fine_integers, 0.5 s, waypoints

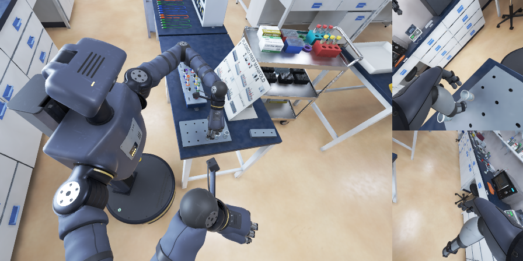R 485 -201 1109, 0 0 -100, 100 0 0, 96, tips 15 -12 123, 21 106 124, 4 106 125, -13 107 122, -28 104 102. L 409 199 903, 0 0 -100, -16 99 0, 38, tips 15 -20 124, 24 -73 126, 7 -73 125, -10 -40 66, -21 -39 60. Base. Camera 349 -263 1663, -1 51 -86, 98 17 9
48469,-20078,110932,22227,22199,-10,9600,1494,-1204,12306,2111,10564,12424,395,10632,12532,-1255,10668,12163,-2815,10436,10223,40879,19901,90266,2559,-31304,-32,3831,1464,-1991,12427,2357,-7327,12573,675,-7318,12492,-1023,-3988,6621,-2141,-3946,5954,0,0,0

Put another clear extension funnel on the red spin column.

48422,-20049,110957,22231,22202,-2,9600,1492,-1200,12307,2112,10562,12425,393,10631,12533,-1256,10666,12164,-2815,10434,10224,40939,19648,89180,2463,-31305,-53,3631,1470,-2244,12428,2355,-7029,12522,673,-7120,12490,-1029,-3978,6620,-2107,-3950,5959,6,0,-1
